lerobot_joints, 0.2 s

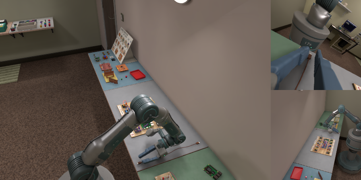R joints 16 49 101 8 97 -10, 359 -59 42, -84 37 -39, 30 92 23, 21. Torso joints 81. Base. Camera -148 -598 1063, 54 61 -58, 73 -68 -3
{"j1.pos": 15.8, "j2.pos": 48.9, "j3.pos": 100.6, "j4.pos": 7.5, "j5.pos": 97.1, "j6.pos": -10.4, "grip.pos": 24, "t1.pos": 80.8, "forward.pos": 0.0, "left.pos": 0.0, "turn_left.pos": 0.0}

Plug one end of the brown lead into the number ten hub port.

{"j1.pos": 16.2, "j2.pos": 49.0, "j3.pos": 101.0, "j4.pos": 8.0, "j5.pos": 96.2, "j6.pos": -8.6, "grip.pos": 24, "t1.pos": 80.8, "forward.pos": 0.0, "left.pos": -0.2, "turn_left.pos": 0.0}
